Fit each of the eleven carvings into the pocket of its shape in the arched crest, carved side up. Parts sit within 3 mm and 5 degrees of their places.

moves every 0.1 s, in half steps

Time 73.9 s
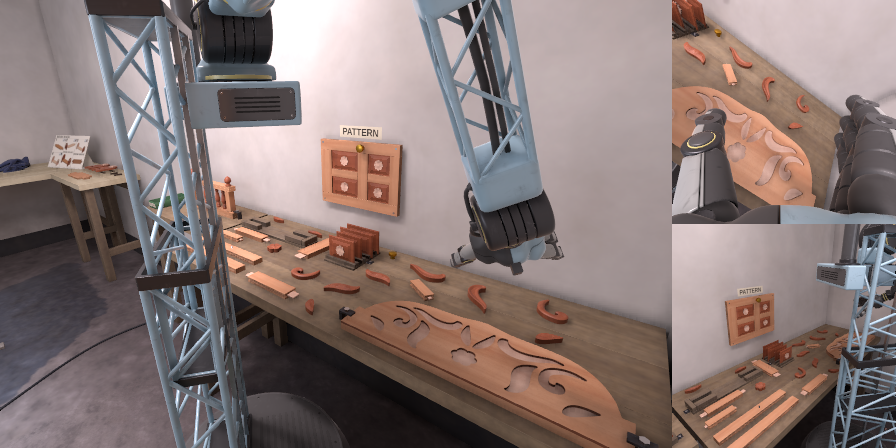C521 R582576413537554575592465480152t500408676i530590678m500590678r470590678e502439341

hold
Ri500503499r500503499
Ri500513494r500513494
Ri500520490r500520490
Ri500528483r500528483
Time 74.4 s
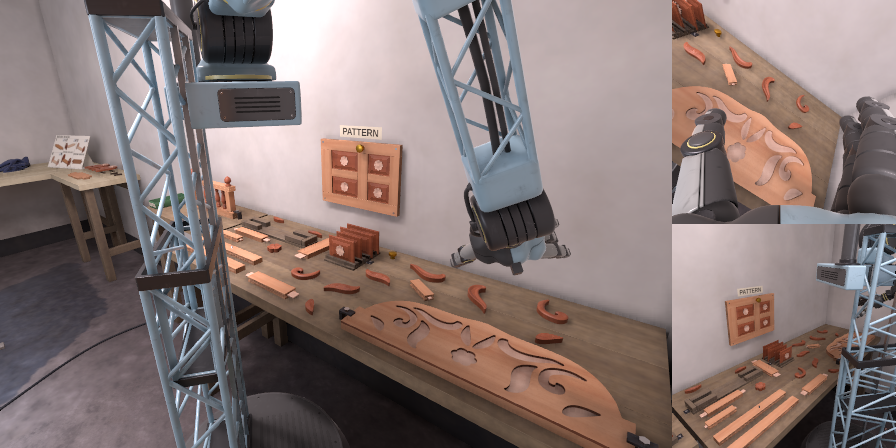C521 R583576413537554575592465480152t500408676i530602673m500590678r470602673e502439341

Ri500521485r500521485
Ri500511491r500511491
Ri500505496r500505496
hold
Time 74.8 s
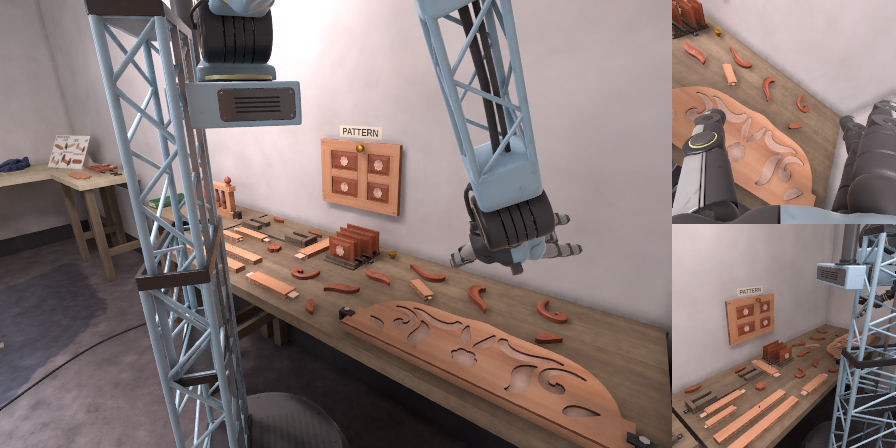C521 R583576413537554575592465480152t500407676i530619662m500590678r470619662e502439341

Ri500507494r500507494
Rt500504500m500497500
Rt500507500m500493500
R502500502496500500500t500510500m500490500
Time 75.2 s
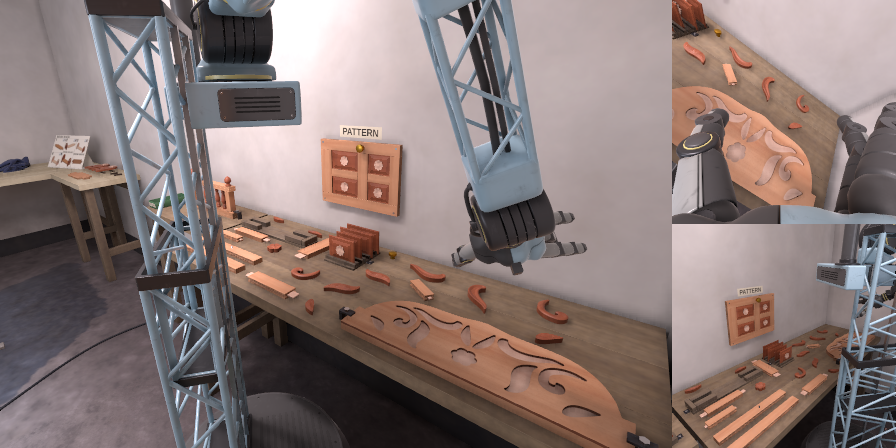C521 R583576413537554575592465480148t500413676i530624657m500584679r470624657e502439341

R506498504492498500500t500510499m500490499
R512498507488496501500t500510499m500490499
R518498509484494501500t500508500m500490500
R525498513478492501500t500506500m500490500
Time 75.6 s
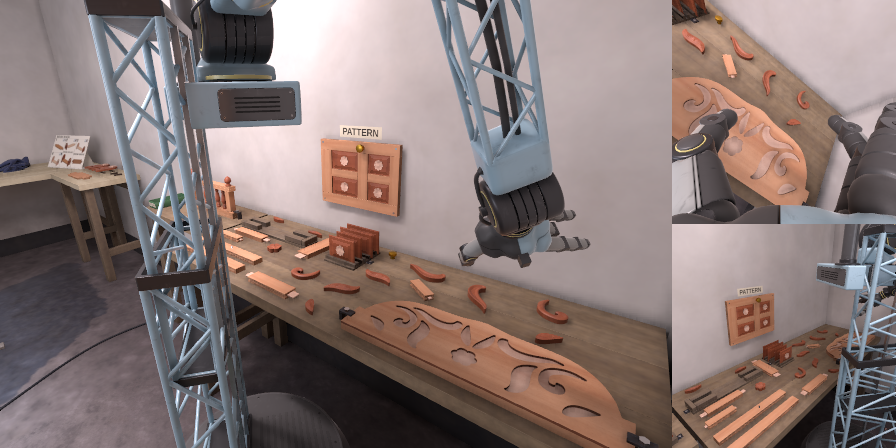C521 R586576415535562571592464486124t500424676i530625657m500571678r470625657e506434345

R529496515474488499500t500506500m500489500
R533496518470482497500t500507500m500489500
R539496520468478498500t500508500m500489500
R543498520468472498500t500508499m500489500
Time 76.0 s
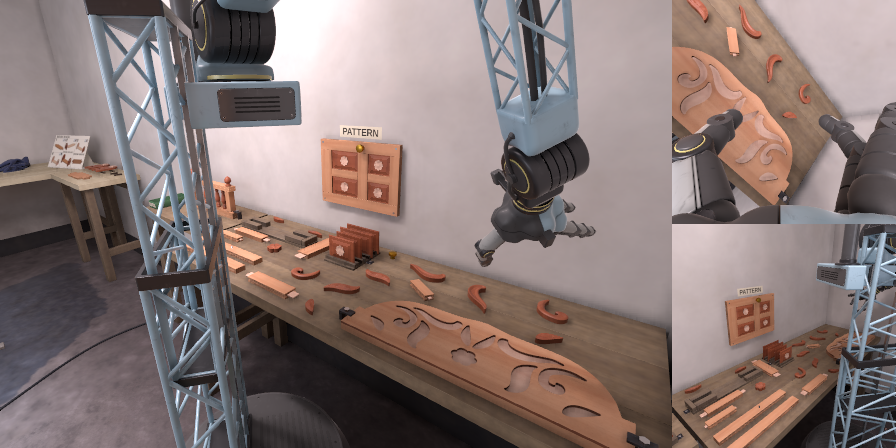C521 R593576418527575560592461508103t500431676i530625657m500558678r470625657e519424357

R543498522468468498500t500508500m500488500
R543496520470464499500t500508500m500488500
R541496520474462501500t500509500m500488500
R541496520476462499500t500510500m500489500
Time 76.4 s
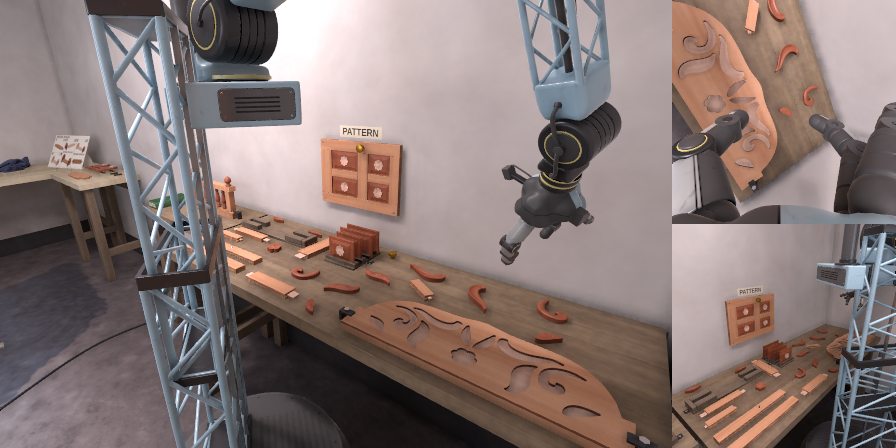C521 R602576422513586549585465540080t500441676i530625657m500544678r470625657e536415379

R539498518476462499500t500510500m500489500
R537498518476462497500t500509500m500489500
R537498520476462497500t500509500m500495500
R537500520476462495500t500510500m500495500
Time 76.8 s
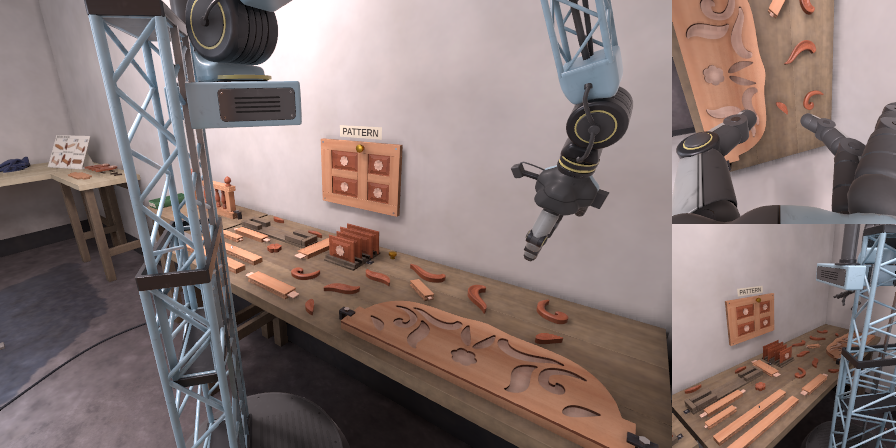C521 R610576426503594535568472568059t500451676i530625657m500533678r470625657e548412398

R537502518476462495500t500511500m500496500
R535506518478462495500t500512500m500497500
R535512518480460497500t500512500
R535522518482458501500t500503499i500499500m500494499r500499500e540526578
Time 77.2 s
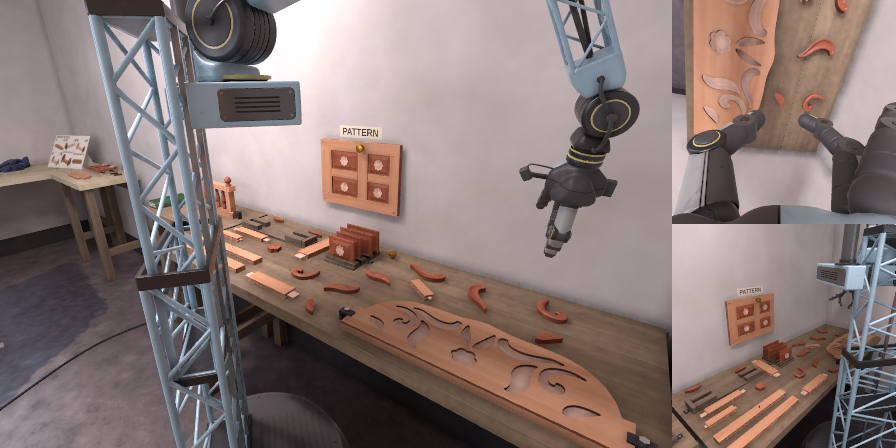C521 R617577429498597522547481586044t500462676i530625657m500530678r470625657e555412415

R535532518482458505500t500508498i500496503m500485496r500496503
R535542518484460507500t500503500i500501499m500501500r500501499
R533552516488464509500t500505500i500501499m500499500r500501499
R529556515492470508500t500501501i500502498m500508502r500502498
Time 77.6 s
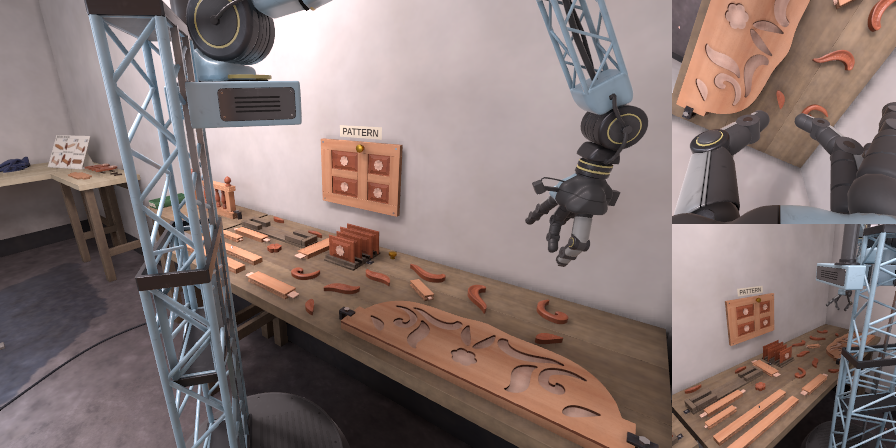C521 R625587432487599509517493598033t500468676i530624658m500525677r470624658e564424428

R523560511492474508500
R516562509494478508500
R514564509496484506500
R512564505498488504500
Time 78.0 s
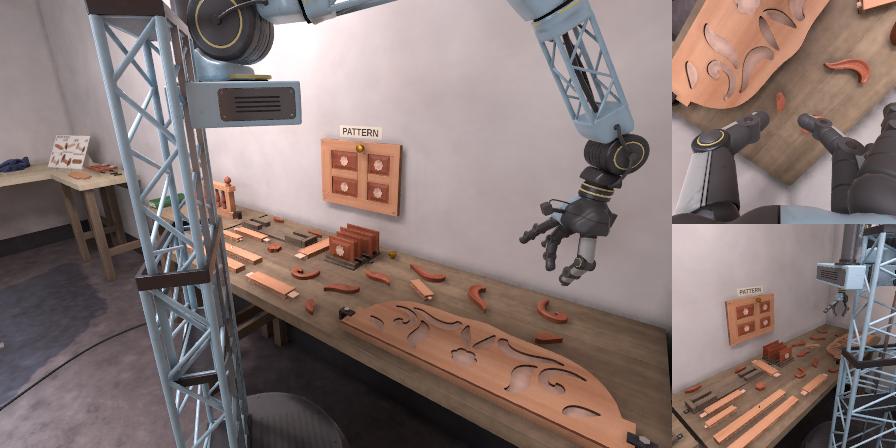C521 R628599434480598504503497600038t500468676i530625657m500529678r470625657e570441434

R508564504498490504500
R504564504500494504500
R504564504500496502500
R502562500
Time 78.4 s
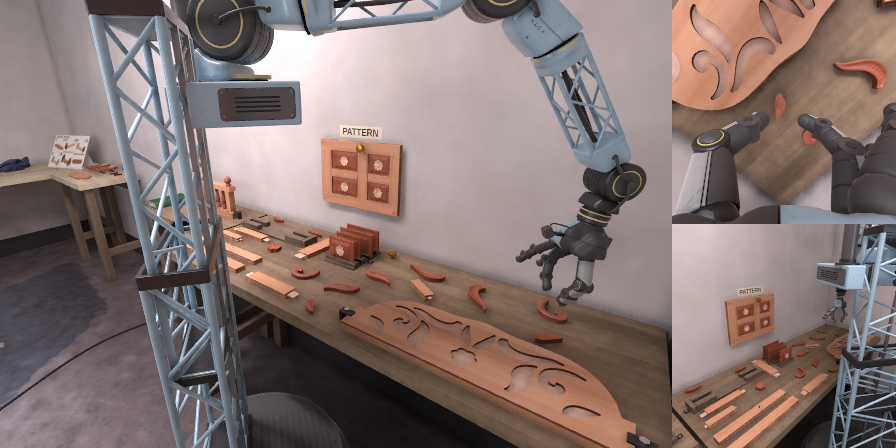C521 R630613435477597502498497600038t500468676i530625657m500529678r470625657e573456435

R500560500
R500556500
R500550500
R500540500
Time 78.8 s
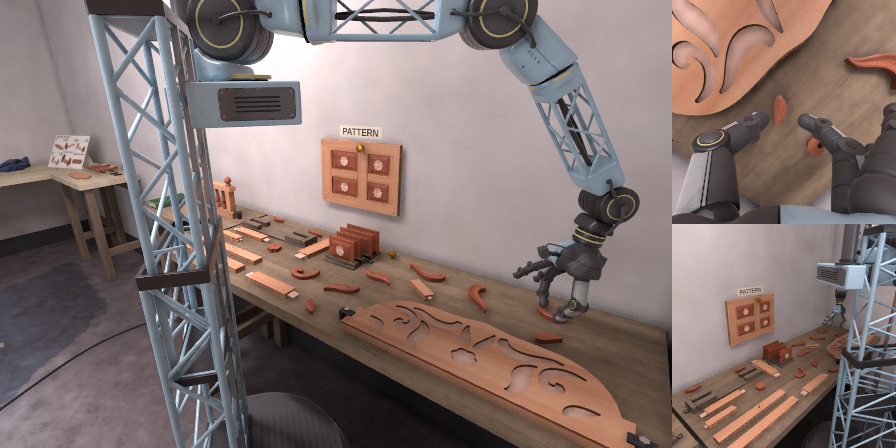C521 R630627434477597502497497600038t500468676i530625657m500529678r470625657e574468435

R500530500
R498524500
R500518500
R500512500
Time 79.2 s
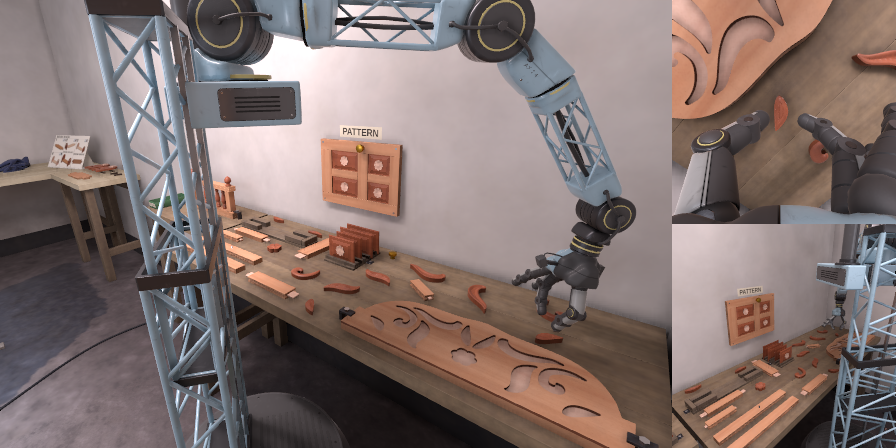C521 R630631434477597502497497600038t500468676i530625657m500529678r470625657e573474435

hold
R500500500
hold
hold
R500508498
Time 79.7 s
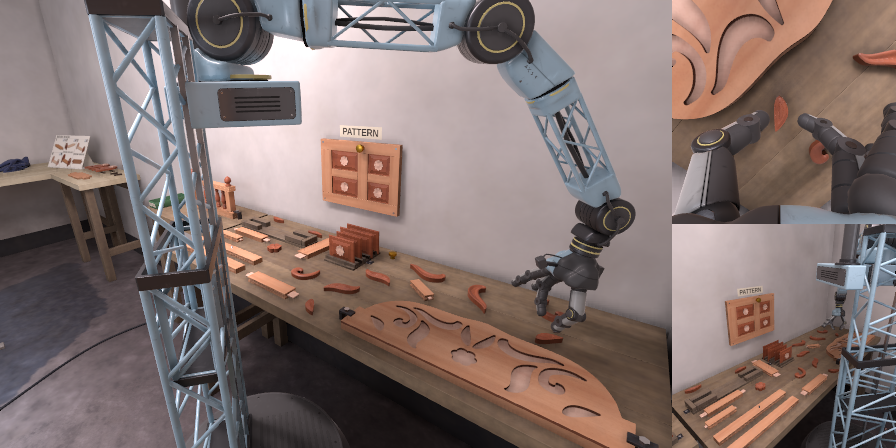C521 R630632435477597502497497600038t500468676i530625657m500529678r470625657e573474435

R498520498
R496534496
R494546496500498498500
R494548498
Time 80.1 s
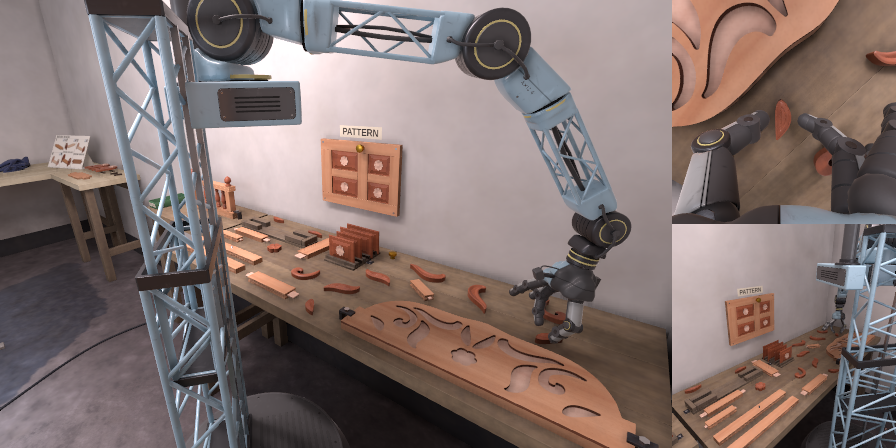C521 R629640434477597502497497600038t500468676i530625657m500529678r470625657e573481435

R498536500
R500520500
R500508500
hold
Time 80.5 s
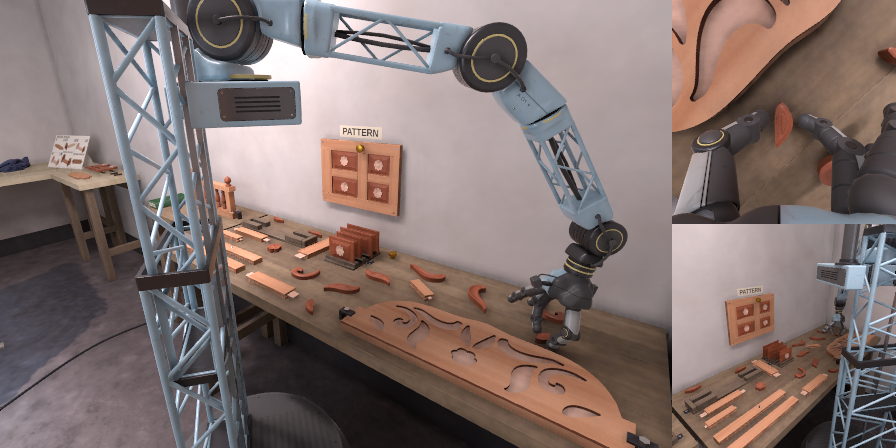C521 R629644434478597502496497600038t500468676i530625657m500529678r470625657e572486435

hold
Rt500501500
Rt500504500m500497500
Rt500506500m500495500
hold
Rt500505500m500495500
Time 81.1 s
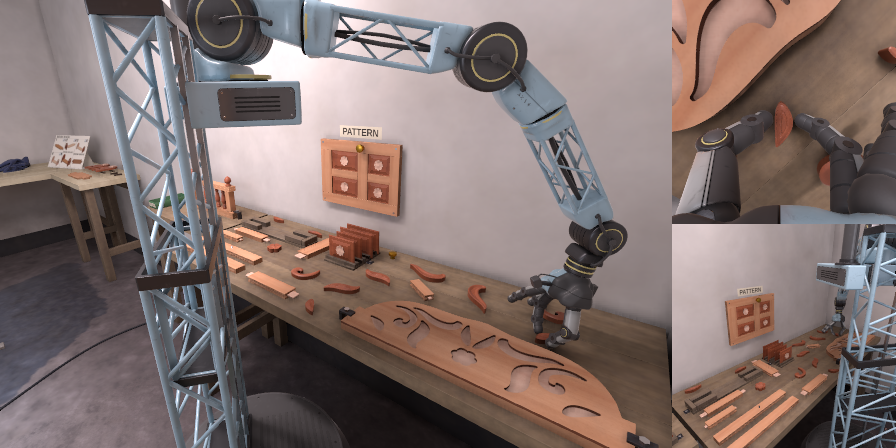C521 R629644434478598502497497600028t500473676i530625657m500525678r470625657e572486435

Rt500505500m500496500
Rt500505500m500496500
Rt500505500m500495500
Rt500502499i500499501m500497499r500499501
Rt500503498i500496504m500494498r500496504
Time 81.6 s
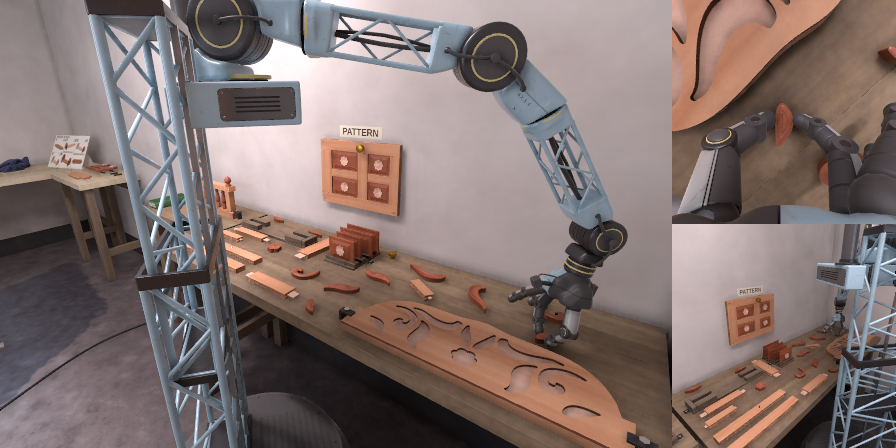C521 R629644434478598502497497600022t500477676i530625657m500522678r470625657e572486435

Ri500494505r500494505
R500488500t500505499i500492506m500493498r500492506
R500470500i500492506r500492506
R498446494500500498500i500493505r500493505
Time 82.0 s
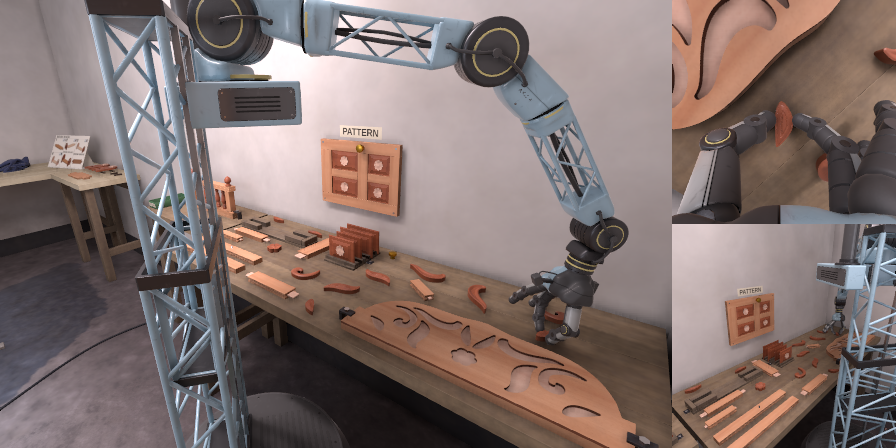C521 R629641434478598502496497600021t500477676i530616663m500522678r470616663e573483435

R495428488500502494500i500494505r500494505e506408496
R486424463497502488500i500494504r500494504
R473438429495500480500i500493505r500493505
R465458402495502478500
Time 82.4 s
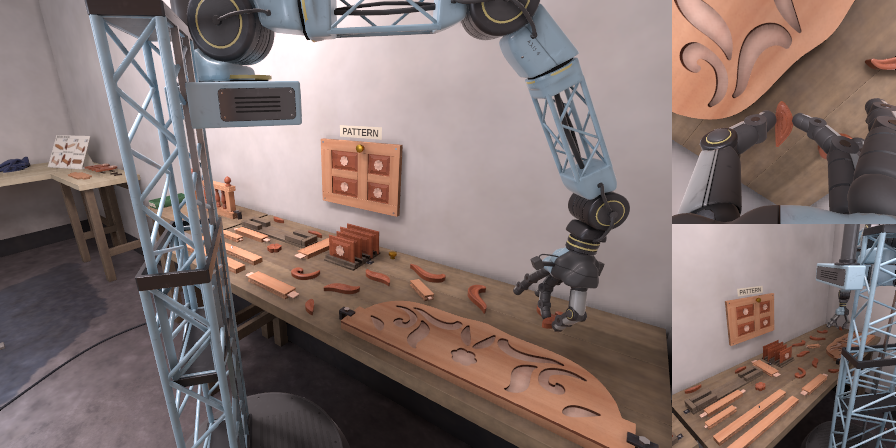C521 R626627426488599500497500600021t500477676i530609669m500522678r470609669e573461431

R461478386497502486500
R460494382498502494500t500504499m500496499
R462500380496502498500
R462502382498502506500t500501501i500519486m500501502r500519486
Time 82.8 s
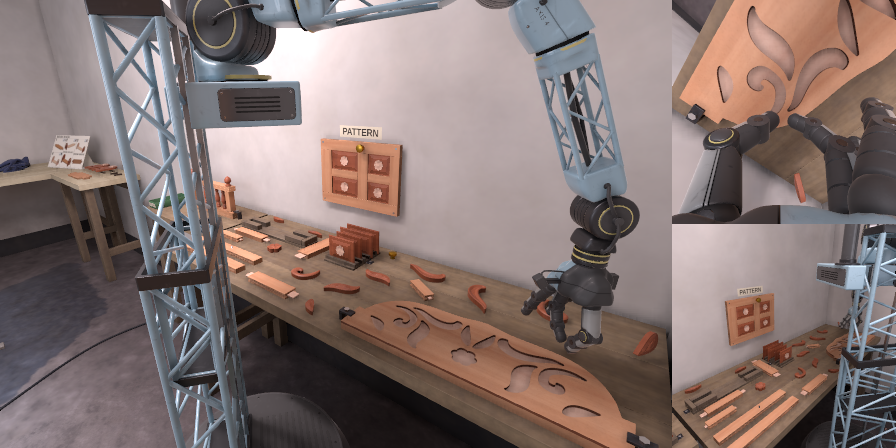C521 R619624404495600498499502600010t500482675i530606671m500515676r470606671e568453415

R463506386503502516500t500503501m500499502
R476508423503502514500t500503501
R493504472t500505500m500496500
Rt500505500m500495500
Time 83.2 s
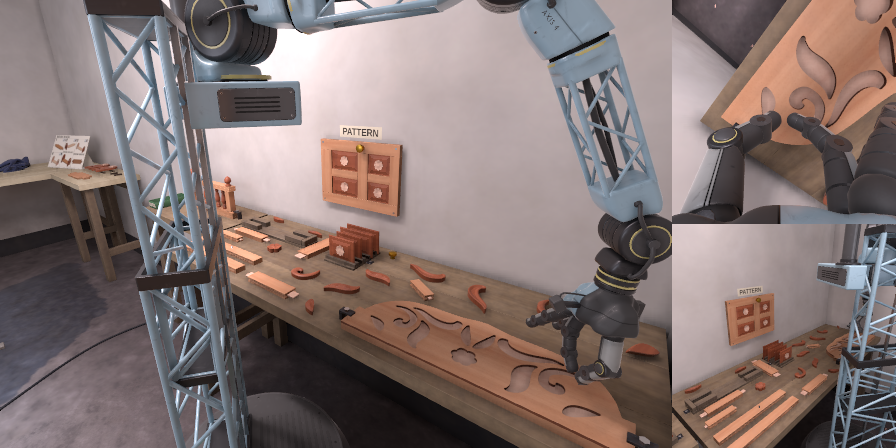C521 R613625384487599500500500600005t500485676i530624658m500514678r470624658e564457403

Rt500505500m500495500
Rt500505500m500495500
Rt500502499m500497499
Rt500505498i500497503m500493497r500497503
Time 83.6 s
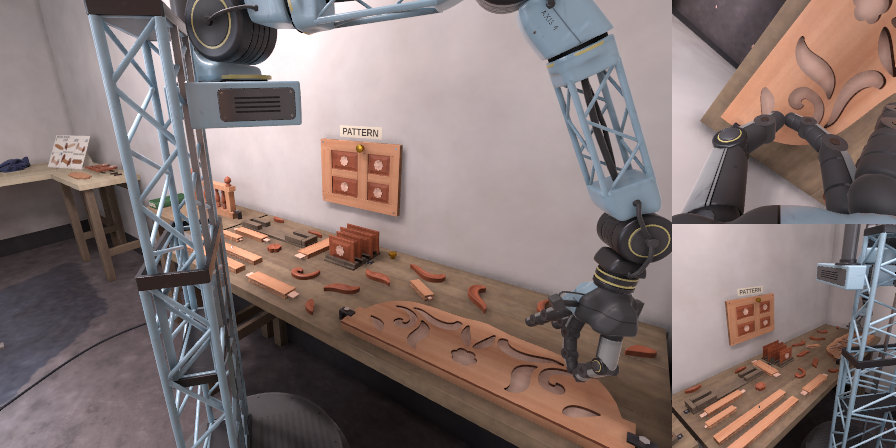C521 R613625384487599499500501600000t500489676i530624657m500510679r470624657e565457404

Rt500504498i500495504r500495504
R500496500t500497500i500497503m500501499r500497503
R500494498t500485500i500501499m500516500r500501499
R500490500t500479500i500504496m500525500r500504496
